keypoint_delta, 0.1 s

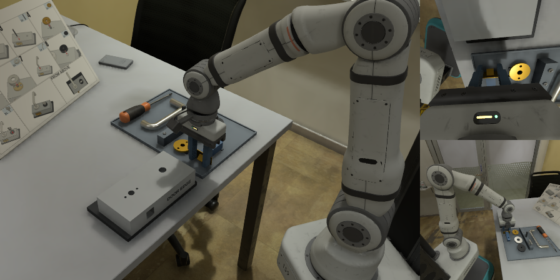R 11 667 762, 0 100 0, -79 0 62, 32. Base. Camera 691, 3 62 78, 100 -5 0

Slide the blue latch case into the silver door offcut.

R501501501 B500500500
